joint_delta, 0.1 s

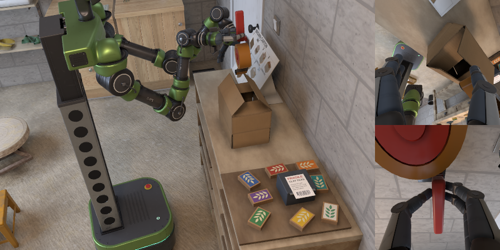R joints -21 37 129 -71 -79 -83, 648 -184 496, 99 -14 0, 14 98 -16, 16, tips 0 -16 144, 12 18 147, -12 16 146. L joints -18 58 83 36 -103 161, 657 -65 300, -7 -18 -98, 48 -87 12, 126, tips 0 75 146, 12 -74 147, -12 -74 146. Torso joints 541. Base. Camera 25 -1567 1193, 19 77 -61, 95 -30 -8

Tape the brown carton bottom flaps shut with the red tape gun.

R624495561638440505485t500518492i500480492m500483493 L407544432365533521500t500499500i500500500m500500500 B500500500
